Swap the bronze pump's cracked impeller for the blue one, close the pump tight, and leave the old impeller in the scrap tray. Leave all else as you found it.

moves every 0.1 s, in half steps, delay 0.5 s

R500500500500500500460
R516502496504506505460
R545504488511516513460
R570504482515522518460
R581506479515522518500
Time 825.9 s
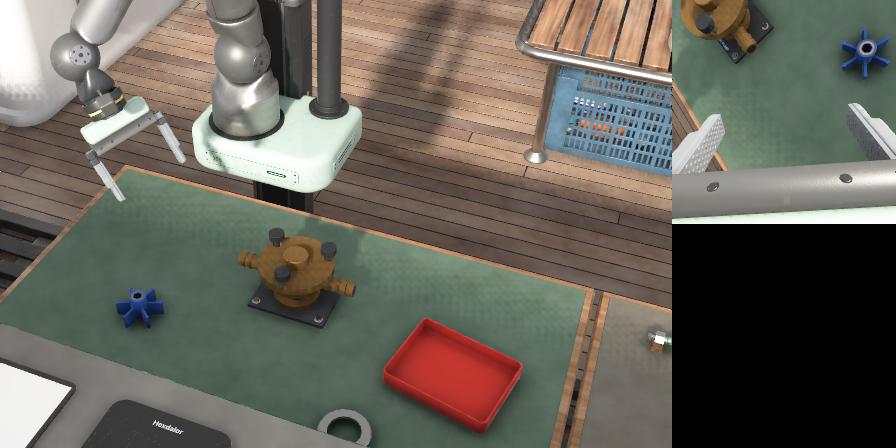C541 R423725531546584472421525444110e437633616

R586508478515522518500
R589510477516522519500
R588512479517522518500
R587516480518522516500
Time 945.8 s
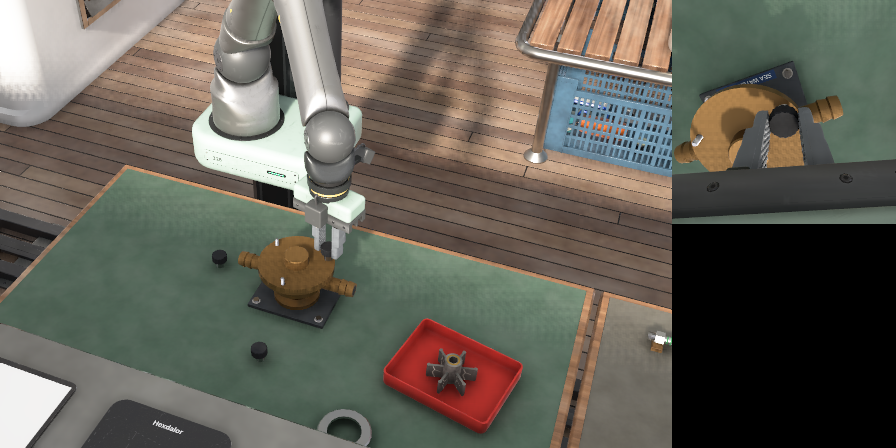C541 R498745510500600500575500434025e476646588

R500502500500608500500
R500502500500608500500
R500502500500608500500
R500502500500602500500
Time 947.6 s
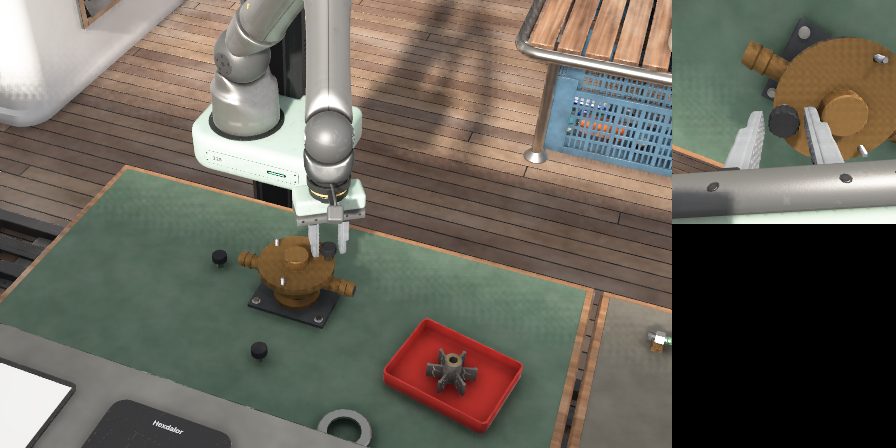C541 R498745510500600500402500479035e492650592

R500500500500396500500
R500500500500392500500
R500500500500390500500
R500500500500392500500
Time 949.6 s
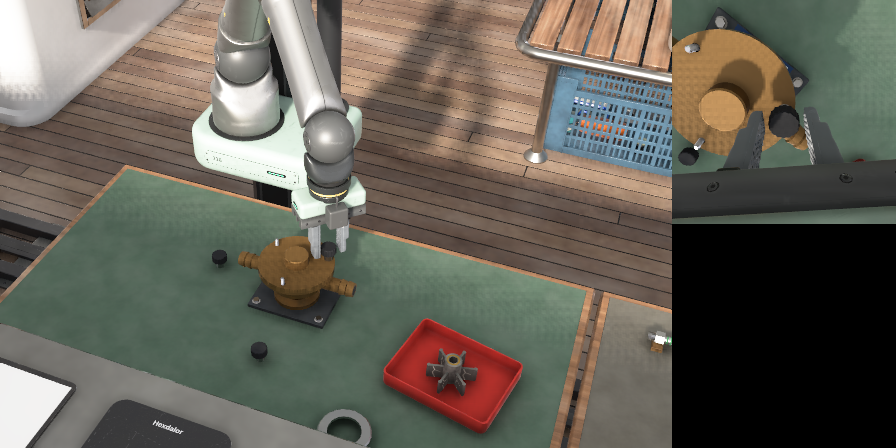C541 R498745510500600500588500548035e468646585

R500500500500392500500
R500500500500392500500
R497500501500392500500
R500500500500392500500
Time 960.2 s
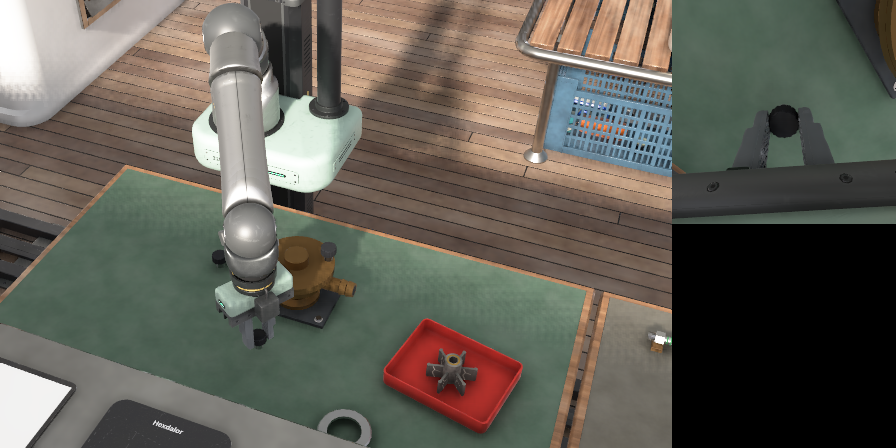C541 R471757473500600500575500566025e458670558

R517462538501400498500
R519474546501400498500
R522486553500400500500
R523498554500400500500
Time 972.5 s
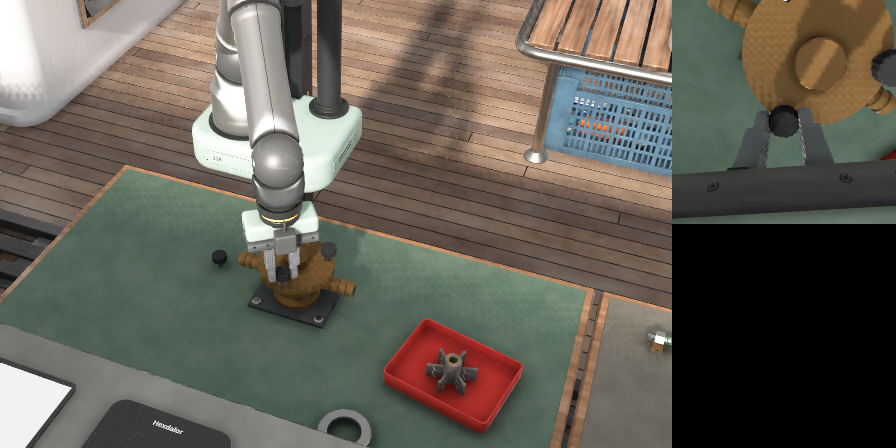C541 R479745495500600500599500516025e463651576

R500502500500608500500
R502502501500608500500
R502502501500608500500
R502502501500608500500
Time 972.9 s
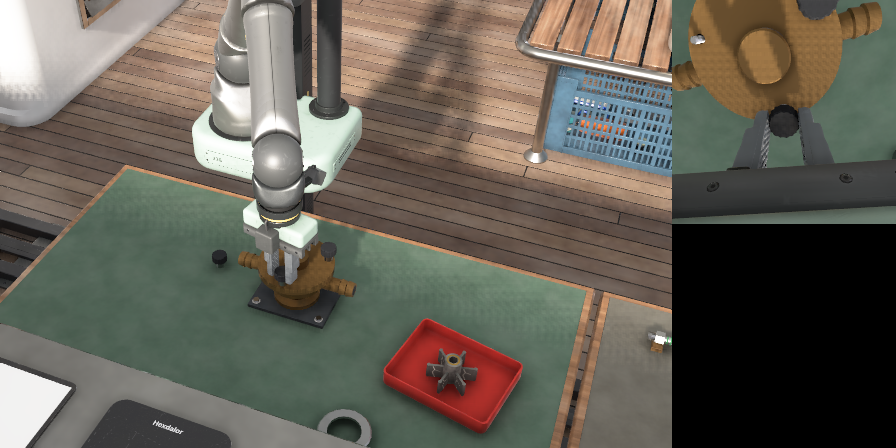C541 R479745495500600500578500438025e469651578

R500502500500608500500
R500502500500608500500
R502502501500608500500
R502502501500606500500e537512504
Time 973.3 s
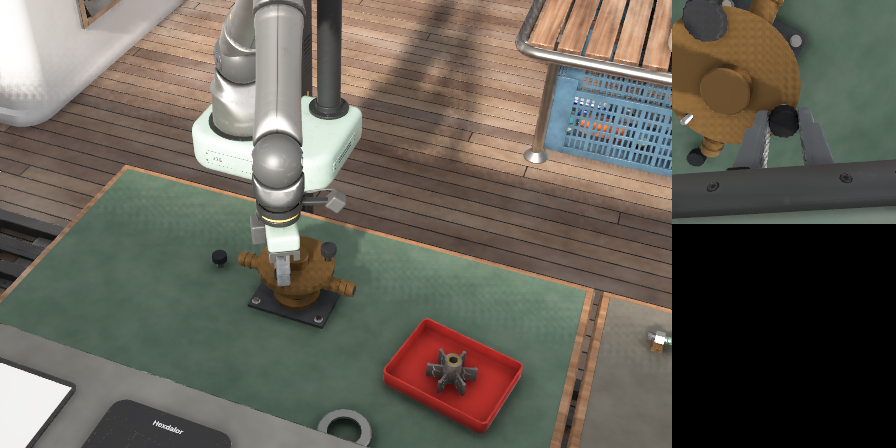C541 R479745495500600500507500400025e475652579

R500502500500602500500
R500502500500592500500
R500502500500556500500
hold
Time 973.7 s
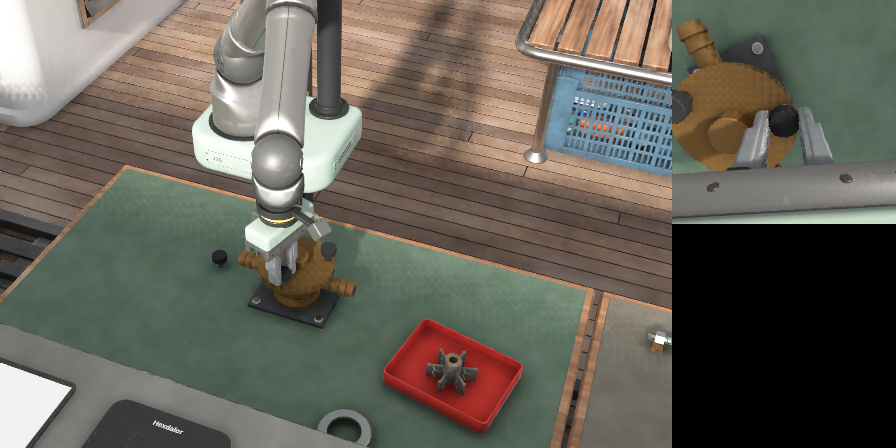C541 R479745495500600500431500428025e481654579

R500500500500502500500
hold
R500500500500500500510
hold
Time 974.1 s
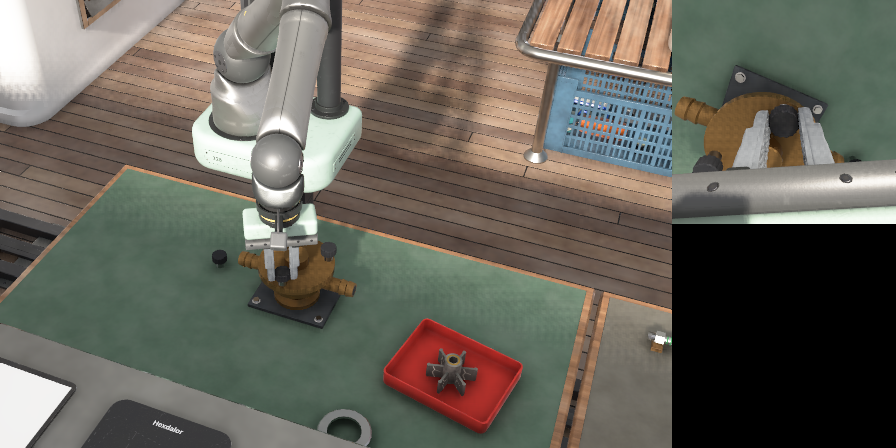C541 R479745495500600500400500491025e488656580

hold
hold
R500500500500494500500
R500500500500460500500
R500500500500422500500
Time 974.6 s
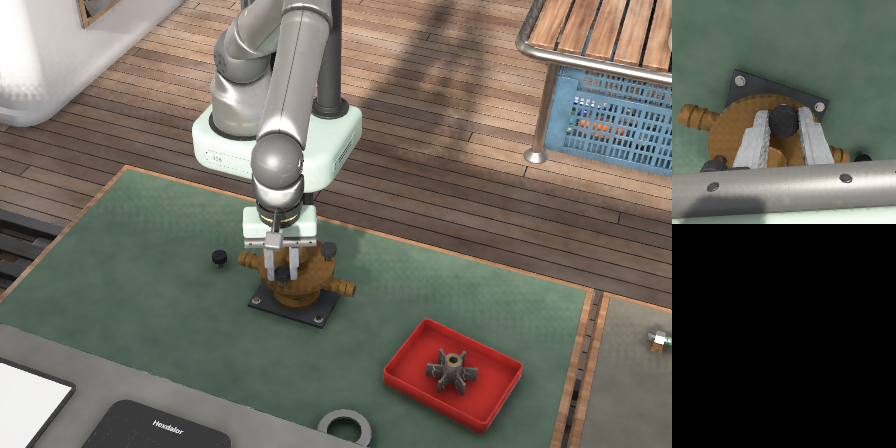C541 R479745495500600500400500494030e489657580

R500500500500402500500
R500500500500394500500
R500500500500392500500
R500500500500392500500
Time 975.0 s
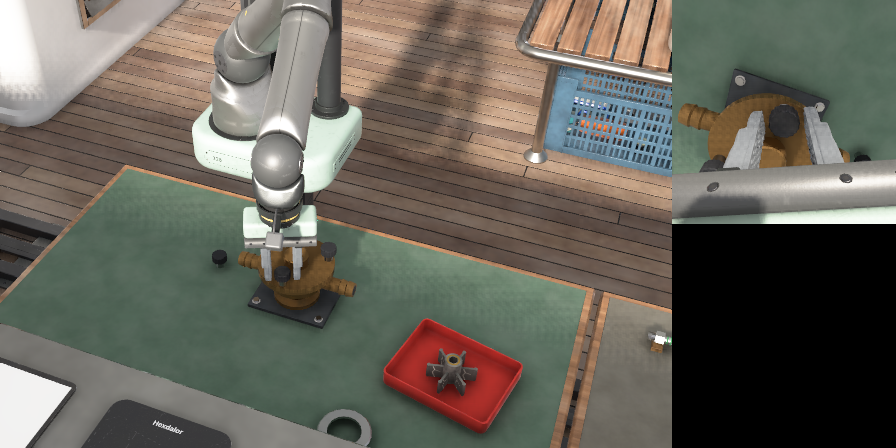C541 R479745495500600500400500492035e488657580

R500500500500392500500
R500500500500392500500
R500500500500392500500
R500500500500392500500
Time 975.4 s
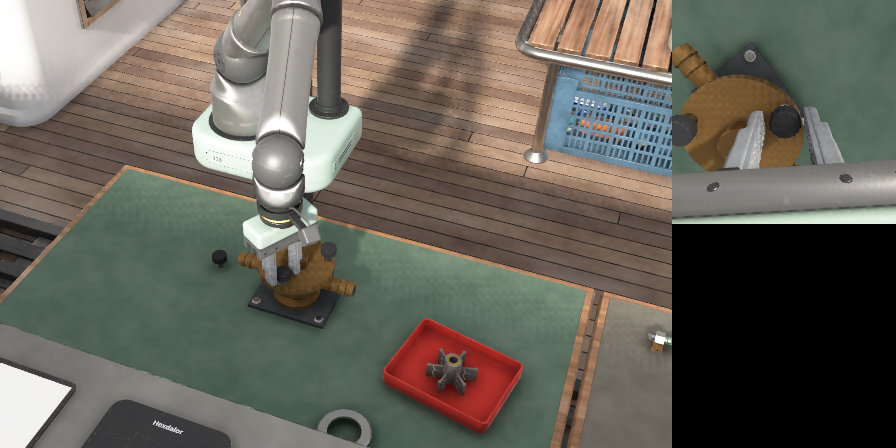C541 R479746495500600500428500430035e483654579

R500500500500392500500
R500500500501394498500
R500500500501392498500
R500500500500392500500
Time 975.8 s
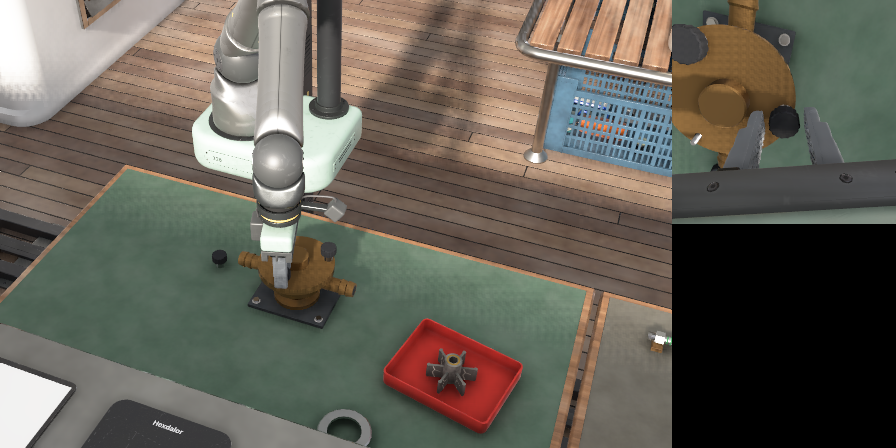C541 R479745495500600500504500400035e476652579

R500500500500392500500
R500500500500392500500
R500500500500394500500e483500497
R500500500500392500500
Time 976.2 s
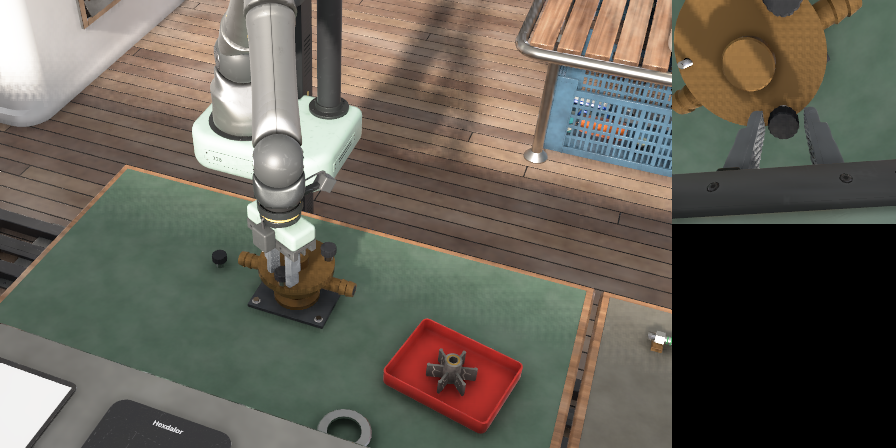C541 R479746495500600500576500435035e470651578

R500500500500392500500
R497500501500392500500
R502500501500392500500
R500500500500392500500
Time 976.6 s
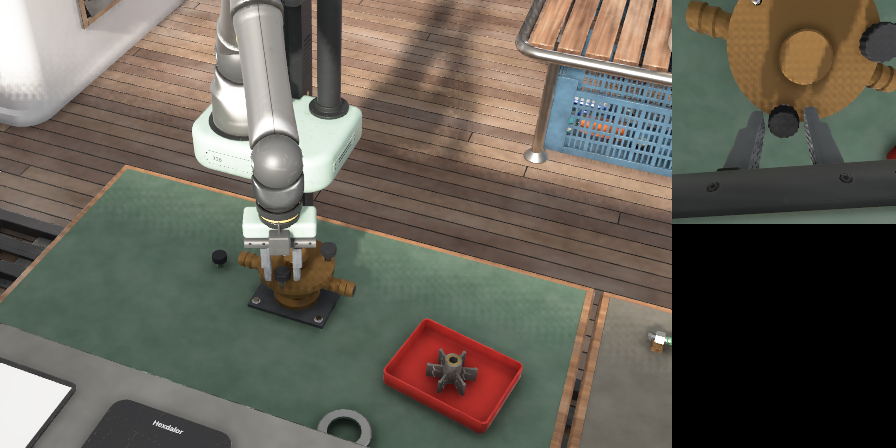C541 R479745495500600500599500513035e463651576

R500500500500392500500
R500500500500392500500
R500500500500392500500
R500500500500392500500
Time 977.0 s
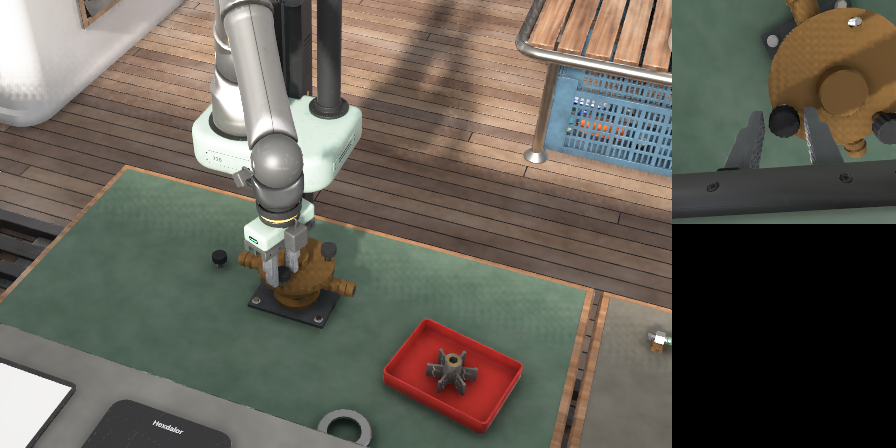C541 R479745495500600500558500582035e459651575

R500500500500392500500
R500500500500394500500
R500500500500392500500
R500500500501392498500
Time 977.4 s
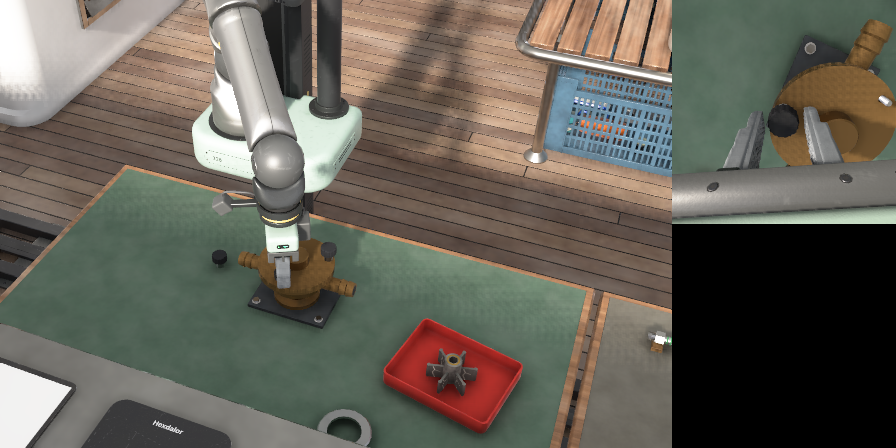C541 R479745495500600500478500598035e453652574

R500500500501398498500
R498500499500410500500
R500500500500446500500
R500502500500482500500
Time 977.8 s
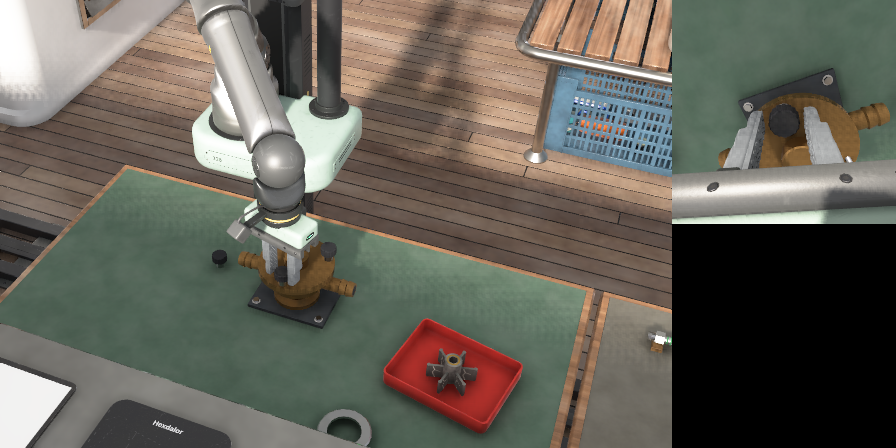C541 R479745495499600500413499550035e447654572

R500500500
R500500500500500500465
hold
hold
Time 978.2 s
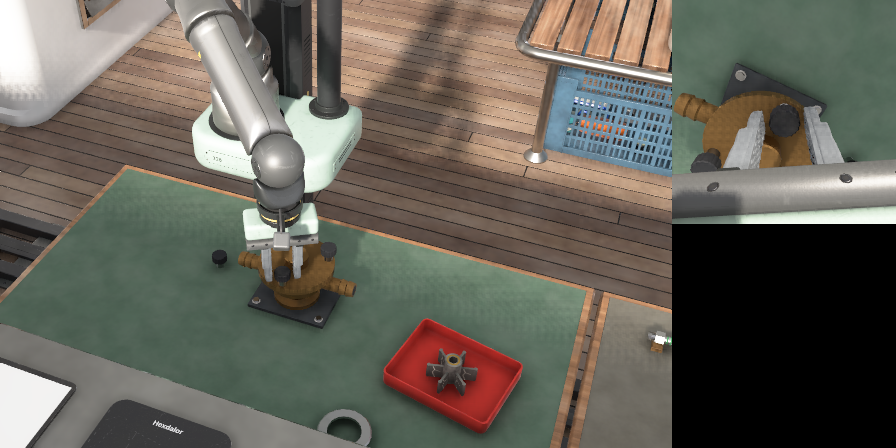C541 R479745495500600500403500475035e441656570

hold
hold
hold
R500500500498536499500
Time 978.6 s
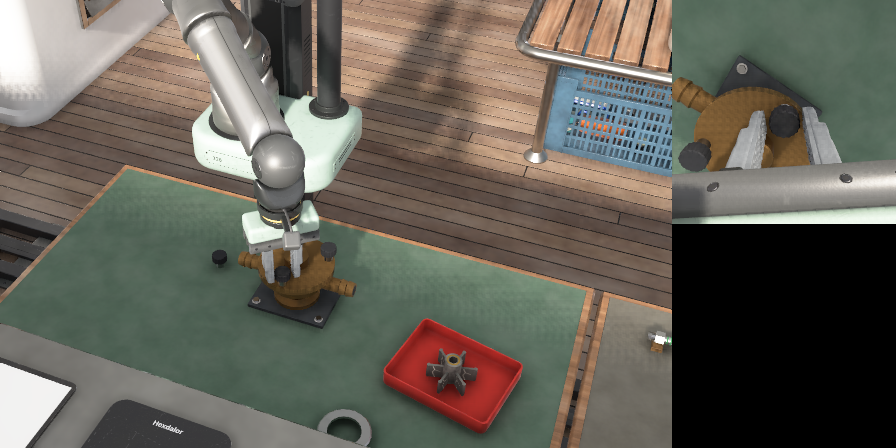C541 R479745495499600500406500467025e440656570

R500500500498572499500
R500500500500592500500
R500500500500602500500
R500500500500608500500
R500500500500608500500
R500500500500608500500e534490509
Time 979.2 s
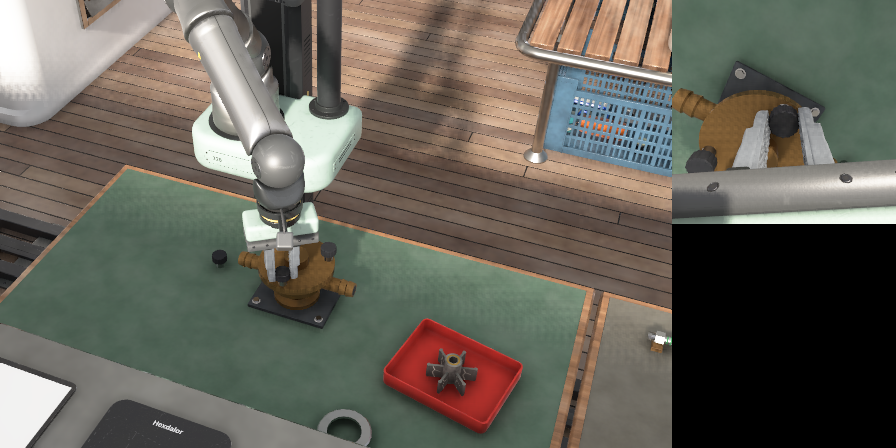C541 R479745495500600500401500485025e441656571

R500500500500608500500
R500500500500608500500
R500500500500608500500
R500500500500608500500
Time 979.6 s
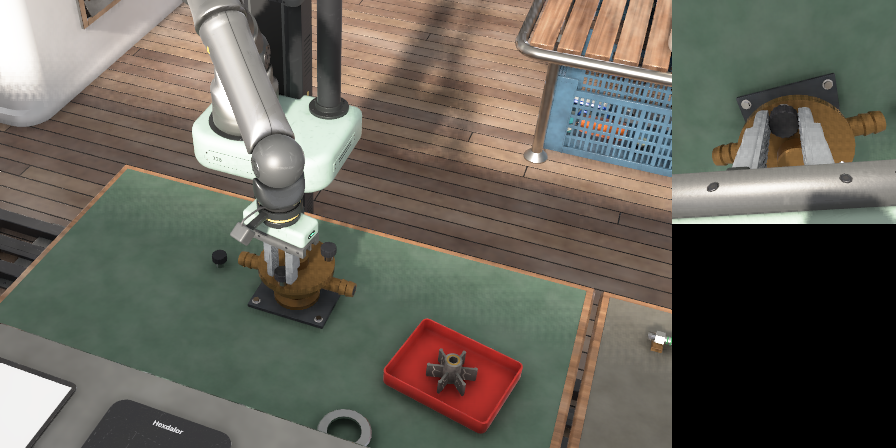C541 R479745495500600500420500560025e446654572

R500500500500608500500
R500500500499608502500
R500500500499608502500
R500500500500606500500
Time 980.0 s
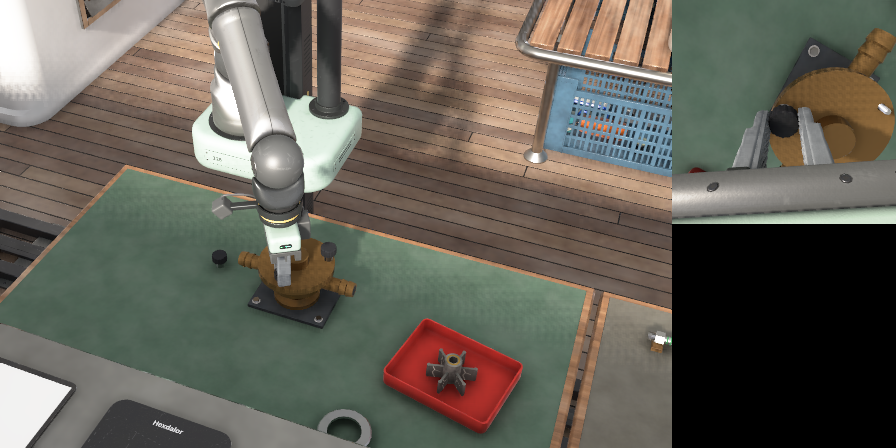C541 R479745495500600500490500599025e453652574

R500500500500606500500
R500500500500608500500
R502500501500608500500
R502500501502608501500
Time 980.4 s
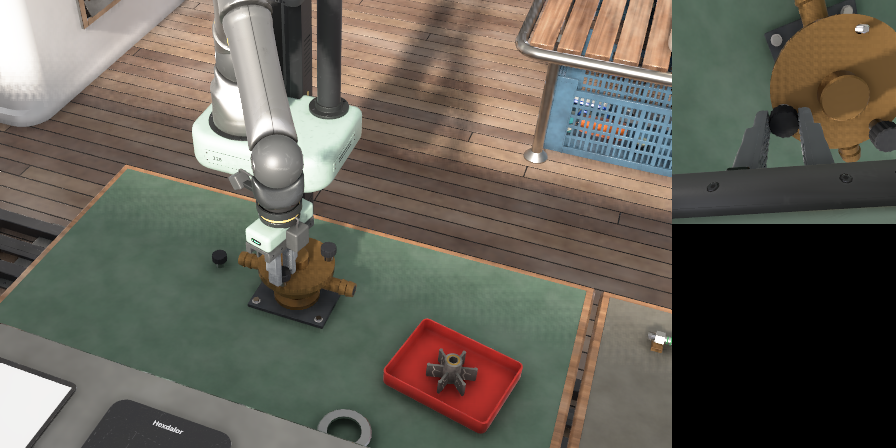C541 R479746495500600500567500574025e459651575

R502500501502608501500
R502500501500608500500
R502500501500608500500
R502500501502608501500
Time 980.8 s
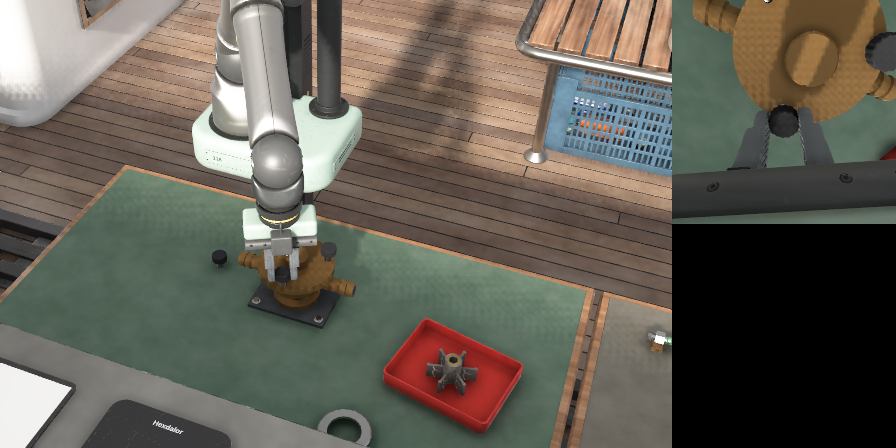C541 R479746495500600500600500501025e464651577

R502500501502610501500e535508505
R502500501500608500500
R502500501500606500500
R502500501502608501500
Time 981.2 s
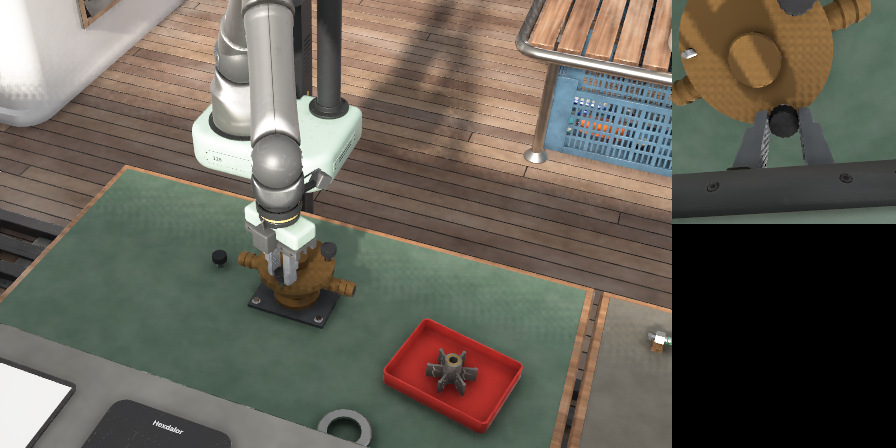C541 R479746495500600500568500427025e470651578

R502500501500608500500
R502500501500608500500
R502500501500606500500
R500500500500598500500
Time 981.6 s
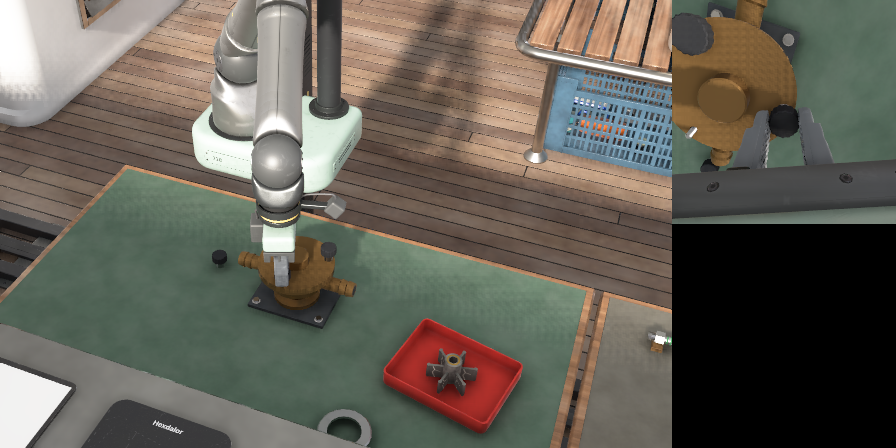C541 R479746495500600500492500400025e476652579

R500500500500586500500
R500500500500564500500
R502500501500542500500
R501500503502520501500
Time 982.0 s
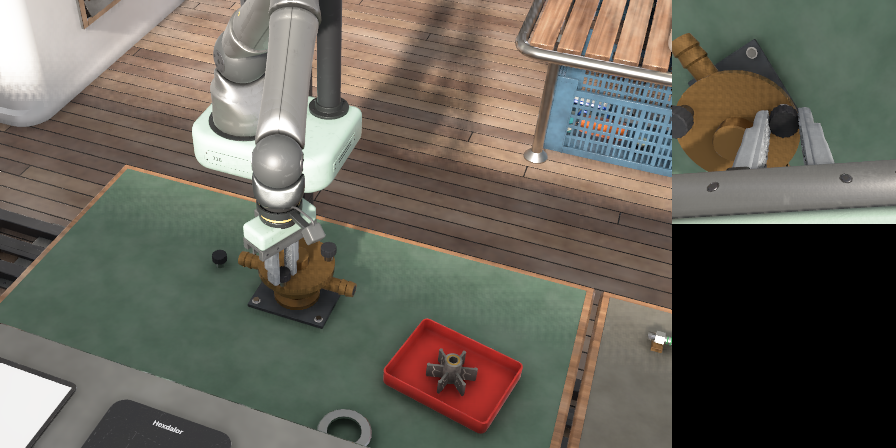C541 R479746495500600500421500438025e483654579

hold
R501500503501504498500
hold
R501500503500504500512
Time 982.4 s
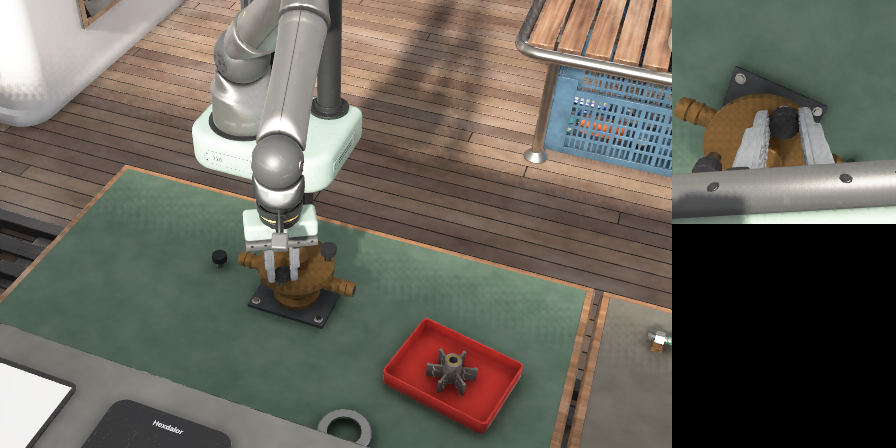C541 R479746495500600500401500488025e487656580

hold
hold
R498502499501500498500
hold
hold
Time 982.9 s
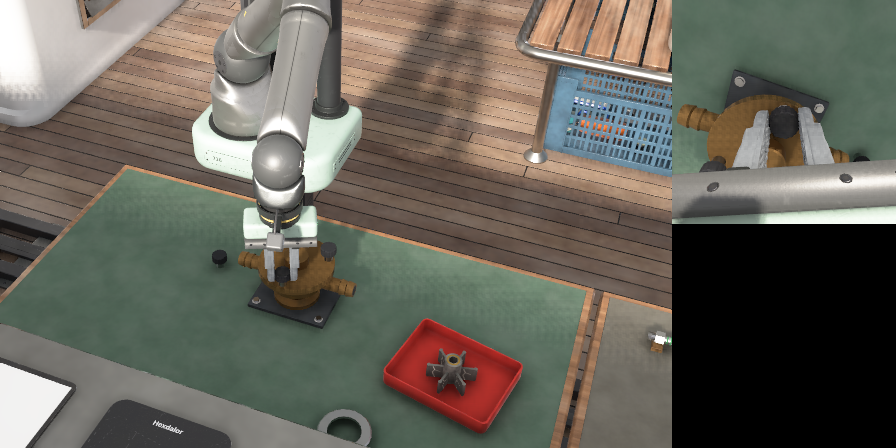C541 R479746495500600500400500493025e488657580

hold
R500484500500458500500
R498468503500416500503
R483462516500402500500
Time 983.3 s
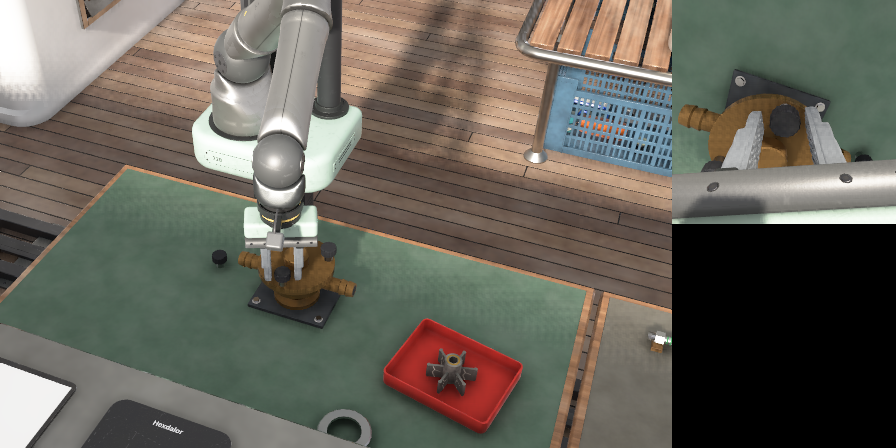C541 R480746495500600500400500494037e488656580

R470470531500400500500
R457486544500400500500
R450506551500402500500e459464533
R448514555500402500500
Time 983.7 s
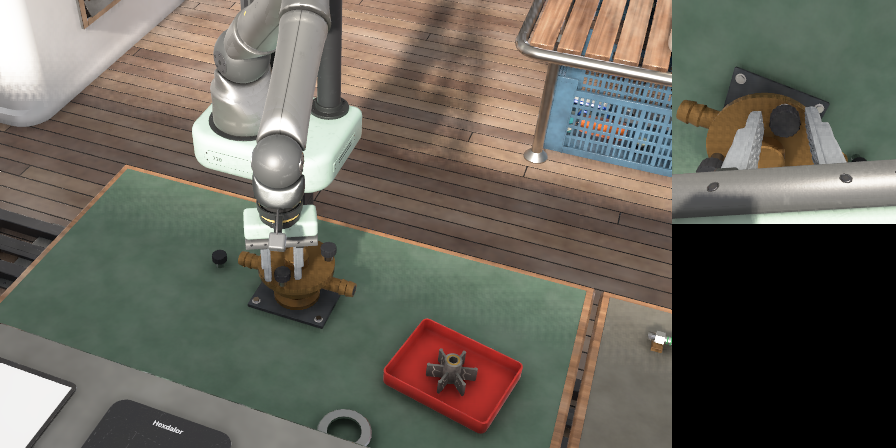C541 R480745495500600500402500481037e487656580

R447516557500400500500
R445518556502400501500
R448520555502400501500
R450526551500402500500
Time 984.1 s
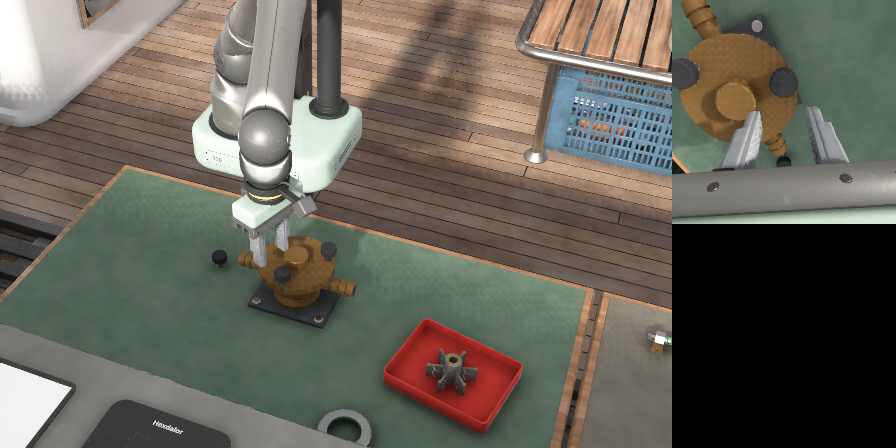C541 R473738501500600500442500419040e477648586

R453536546500402500500
R462550540502400501500
R471560532502400501500
R481558519500402500500
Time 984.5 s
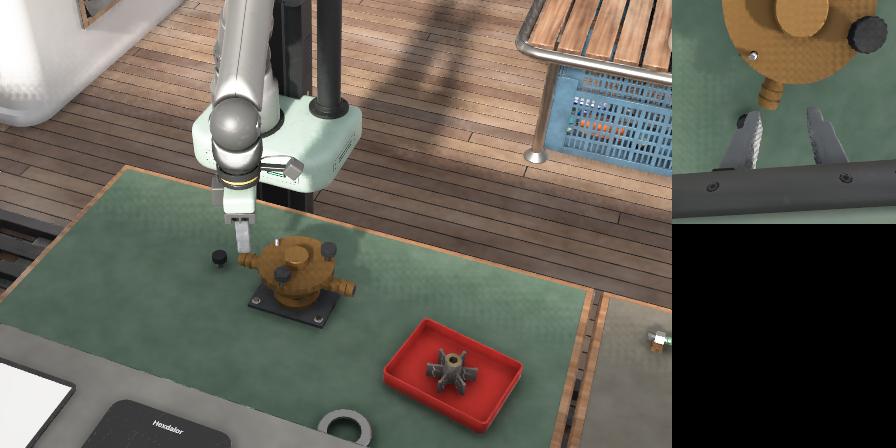C541 R461742514500600500514500401040e467641593

R492548509500408500500
R498526503500442500500
R500508500
hold
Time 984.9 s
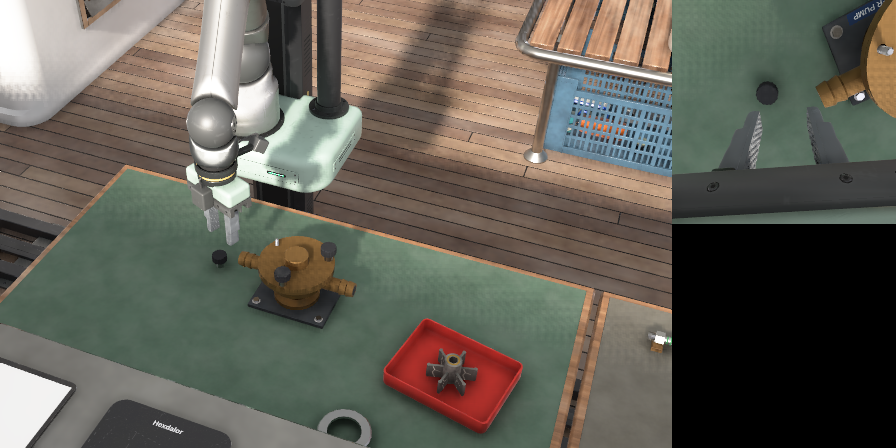C541 R451750524500600500579500439040e459638597

hold
R498520499
R498536499
R500530500
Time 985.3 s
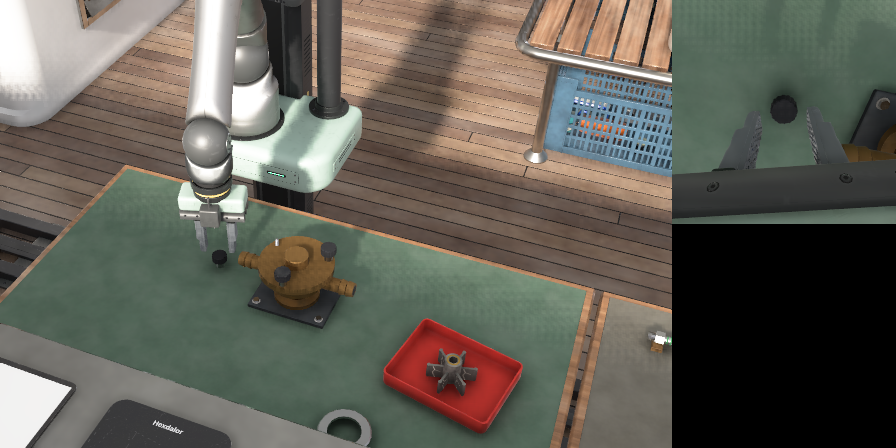C541 R449760527500600500600500496040e455640593

R502514501
R500506500
hold
hold
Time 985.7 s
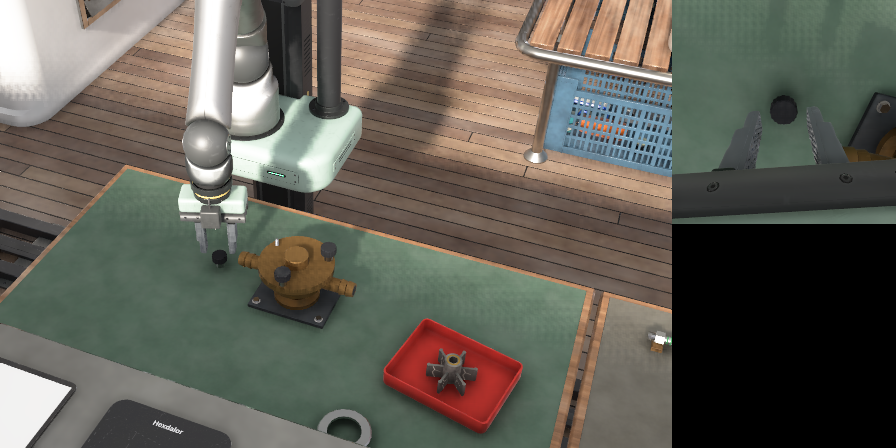C541 R449762527500600500600500497040e455640591

R500500500500500500460
hold
hold
hold
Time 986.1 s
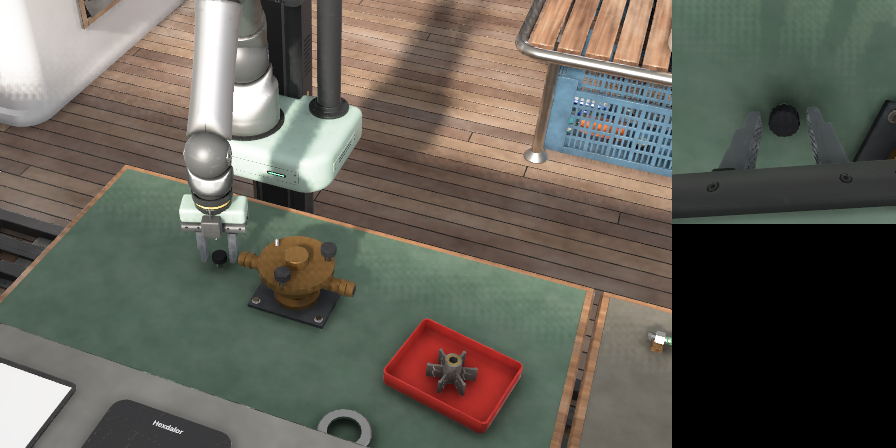C541 R449767527500600500600500497040e455642588

hold
hold
R502482501500464500500
R502464501500428500500
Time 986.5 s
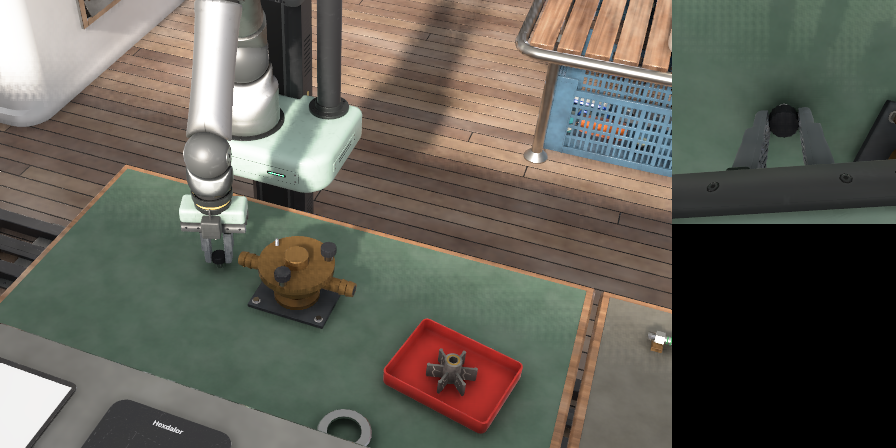C541 R448767527500600500600500497025e455642588

R501450498500412500500
R504442498502402501500
R507434497500398500500e492484537
R509434496500396500500
R516436496500396500500
R520438494500396500500
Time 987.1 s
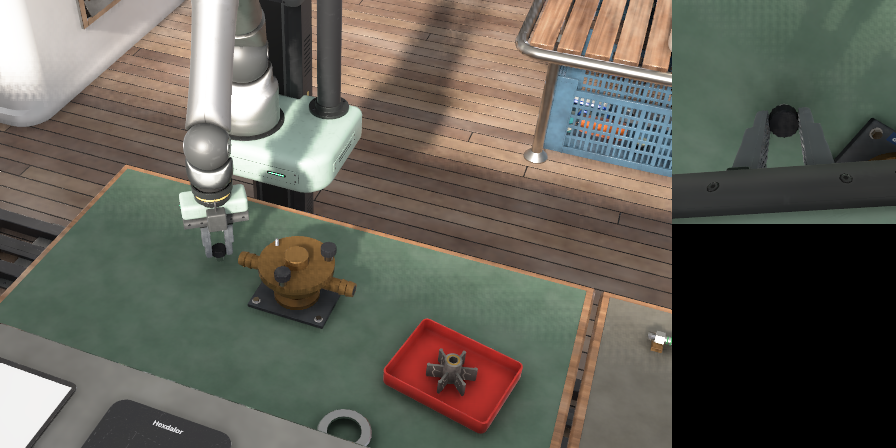C541 R449761527500600500595500532025e453640591

R531442491500396500500
R541450487502396501500
R550462484500396500500
R558476482501398498500
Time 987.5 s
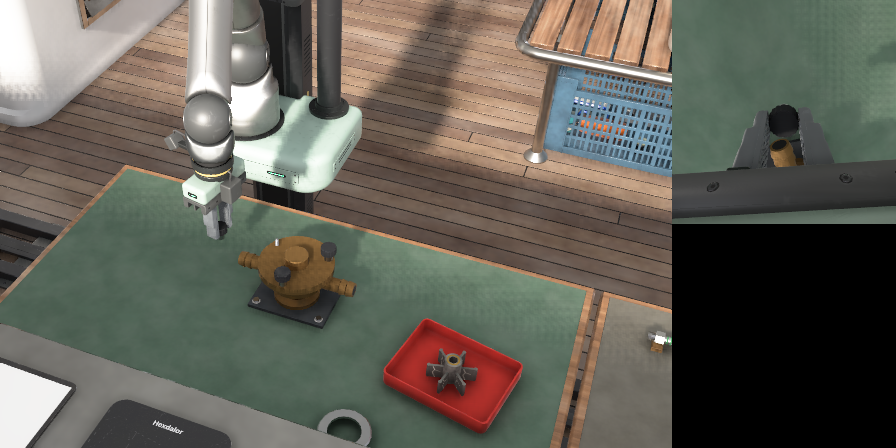C541 R451747526500600500544500590025e450637599

R563488482500398500500
R561500481500396500500
R552520485500396500500
R538534488499402497500
